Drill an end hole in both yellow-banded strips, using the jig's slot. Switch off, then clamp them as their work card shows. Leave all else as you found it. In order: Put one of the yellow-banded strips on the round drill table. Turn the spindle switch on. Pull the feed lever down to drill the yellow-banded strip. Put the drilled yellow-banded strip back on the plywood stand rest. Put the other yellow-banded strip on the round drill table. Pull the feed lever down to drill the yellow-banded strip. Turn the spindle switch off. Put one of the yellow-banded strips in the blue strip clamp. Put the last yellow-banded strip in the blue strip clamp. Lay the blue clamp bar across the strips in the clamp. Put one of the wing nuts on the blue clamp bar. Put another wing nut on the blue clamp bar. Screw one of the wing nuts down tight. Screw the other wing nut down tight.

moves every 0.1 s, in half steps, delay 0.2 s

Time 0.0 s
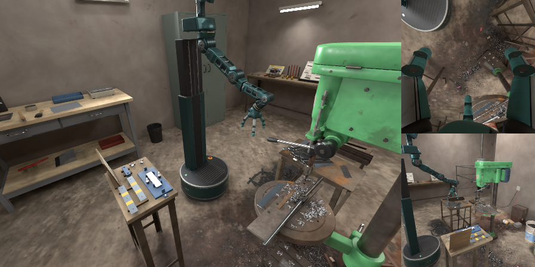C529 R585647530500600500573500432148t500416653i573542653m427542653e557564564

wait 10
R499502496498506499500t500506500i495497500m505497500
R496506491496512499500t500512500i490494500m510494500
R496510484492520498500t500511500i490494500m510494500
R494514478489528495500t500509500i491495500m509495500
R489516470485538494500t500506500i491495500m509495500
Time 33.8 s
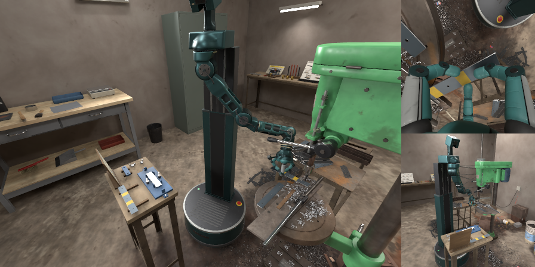C529 R612685459500600499536501593031t500475637i518510634m478513637e557608490

hold
hold
hold
hold
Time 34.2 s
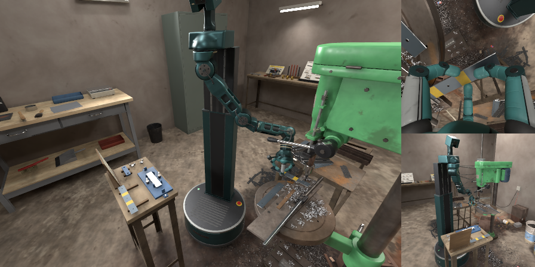C529 R612685459500600499536501593031t500475637i518510634m478513637e557608490

R505498497503500503500
R505496495509500506500t500503498m503498498
R503496495511500507500t500501500m501499500
R503496497509500506500t500499500m499500500
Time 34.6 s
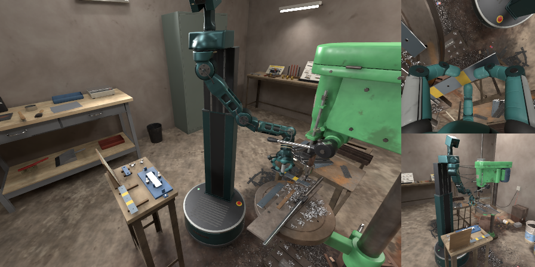C529 R612685459497600503536498593031t500475637i518510634m477513637e559606489

R503498497t500498500i501501500m499501500
R503500497501500502500t500497500i502501500m498501500
Rt500497500i503502500m497501500
Rt500495500i507504501m495503501
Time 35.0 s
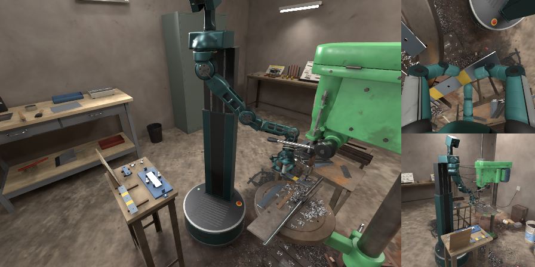C529 R613685459495600506536496593034t500473637i518511634m476514637e562603487

Ri507504501m496502500
Ri506504502
Rm500500499
hold
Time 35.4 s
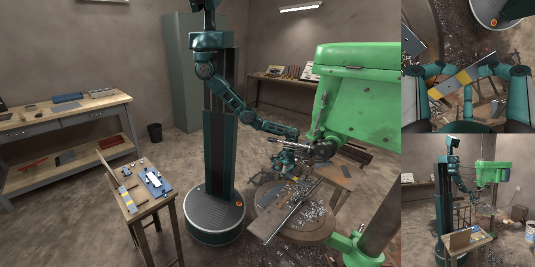C529 R613685459494600506536496593046t500468637i525515635m472516637e563603487

hold
R499482504t500505500i496498500m504498500
R496462507t500510500
R487444517497500497500i496498500m504498500
R478434527493500494500t500504499i496498500m504498500
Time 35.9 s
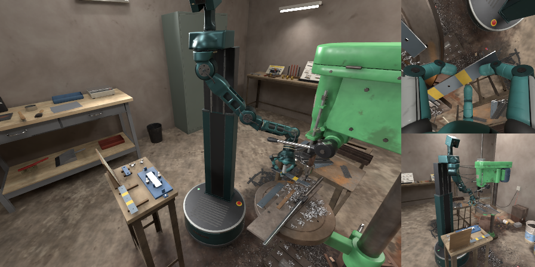C529 R613682459494600506536496593043t500470637i525515636m474515636e560605488

R493426535491506487500t500502499i496498500m504498500
R527420538490512477500t500501500m504498500
R562418537490518468500t500500499i498499499m502499499
R586424533493522463500t500499500i499499500m502499500
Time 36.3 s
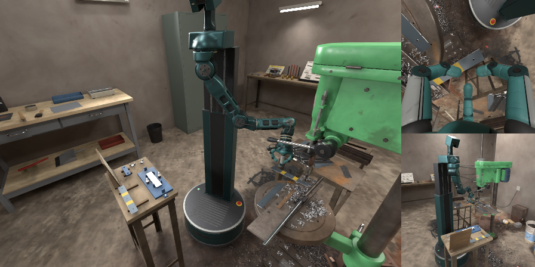C529 R613665466505600499540498592030t500478636i520512636m479512636e552612493

R598426528494526459500t500500499i497499499m503499499
R599422526495526457500t500504498i494496497m506496497
R592418527497526458500t500501500i499499500m501499500
R590416528497526456500t500500501i502501501m499501501
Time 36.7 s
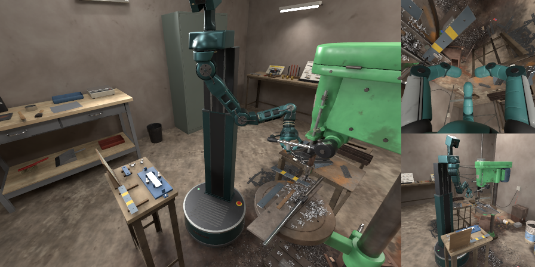C529 R633649472533594491554489583025t500478635i518510635m482510635e559607497

R586412525499526456500i503502502
R584408520500526454500t500499501
R581404513502528453500
R577402508502528453500
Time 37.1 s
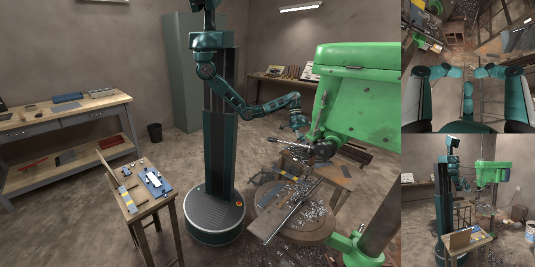C529 R653629477559579481563471572027t500478636i519511636m482511636e567600501

R568396500503528451500
R563394490505528452500
R556390478503528449500
R546390469501530449500
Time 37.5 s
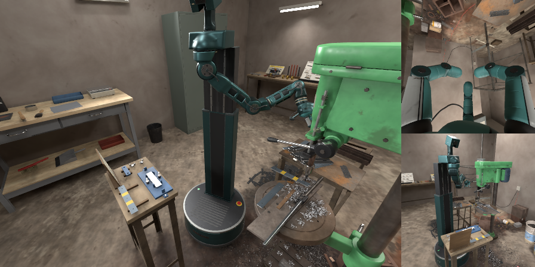C529 R668607477577555468562447557027t500478636i519511636m481511636e574592504

R526392457497534448500
R508392446493538448500
R485400440487542449500
R462408434483548448500
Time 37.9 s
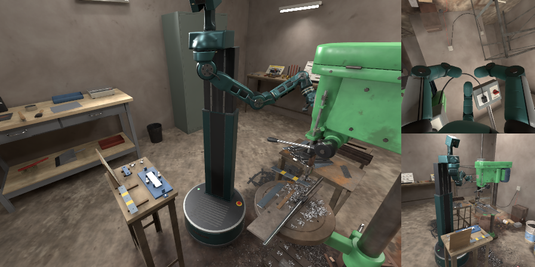C529 R675582468582523447550426544027t500478636i519511636m481511636e578586504

R444426439480548451500
R435442449478544459500
R435458464478538465500
R444468477481532472500
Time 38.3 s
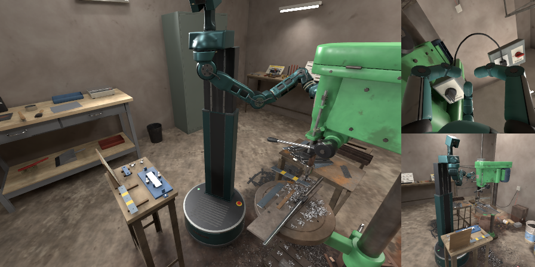C529 R666566455564492424538417541027t500478636i519511636m481511636e577588504

R457478484485524479500
R470486490489516487500
R483492495494508492500
R492496498499504498500
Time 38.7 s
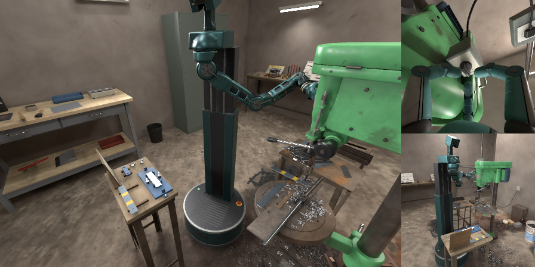C529 R654559450544472415531416544027t500478636i519511636m481511636e575590504

R498500499
hold
hold
hold
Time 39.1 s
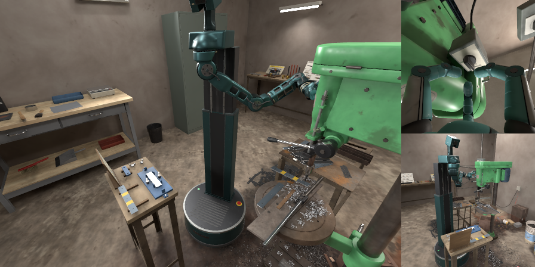C529 R653558450541469414530416545027t500478636i519511636m481511636e575590504

R505496489
R510492478
R516486465
R520486458500502500500t500503500i498499500m502499500
R516488463t500505500i496498500m504498500
